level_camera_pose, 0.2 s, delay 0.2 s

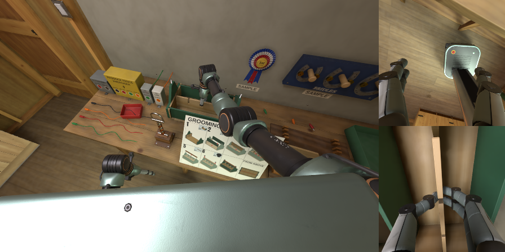R 87 644 543, 0 100 3, 29 -3 96, 2, tips 0 -11 145, 12 7 146, -12 8 146. L -267 713 115, 0 100 0, 100 0 6, 126, tips 0 75 145, 12 -74 147, -12 -74 147. Base. Camera 742, 0 87 50, 100 0 0
R522661386500600503529497596002t500500500i500500500m500500500 L433678279500600500600500506126t500500500i500500500m500500500 B500500500

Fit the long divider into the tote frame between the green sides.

R522655386500600503529497596011t500495500i500506500m500506500
